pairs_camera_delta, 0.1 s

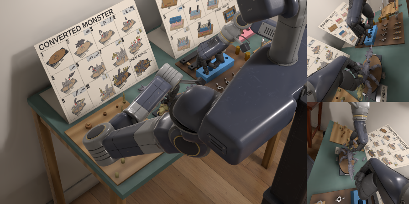R 191 -109 1783, -1 68 73, -98 14 -14, 0, tips 21 44 80, 18 47 124, 6 43 74, -10 40 66, -22 39 59. L 64 -17 1737, -2 67 74, -7 74 -67, 3, tips 15 -37 123, 24 -56 125, 6 -54 124, -10 -42 57, -22 -41 52. Base. Camera 1345, 1 -68 -73

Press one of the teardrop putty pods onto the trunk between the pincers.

R: position x=+0 y=+0 z=+1 rotation rx=-0.1 ry=+0.0 rz=+0.0 thumb thumb_x=+0 thumb_y=+0 thumb_z=+0 index index_x=+0 index_y=+0 index_z=+0 middle middle_x=+0 middle_y=+0 middle_z=+0 ring ring_x=+0 ring_y=+0 ring_z=+0 little little_x=+1 little_y=+0 little_z=+0 | L: position x=+0 y=+7 z=+7 rotation rx=-0.3 ry=+0.0 rz=+0.0 grip=-3 thumb thumb_x=+2 thumb_y=-19 thumb_z=-7 index index_x=-2 index_y=+8 index_z=-3 middle middle_x=+0 middle_y=+8 middle_z=-4 ring ring_x=+0 ring_y=+0 ring_z=-1 little little_x=+0 little_y=+0 little_z=-1 | base forward=+0 left=+0 turn_left=+0.0
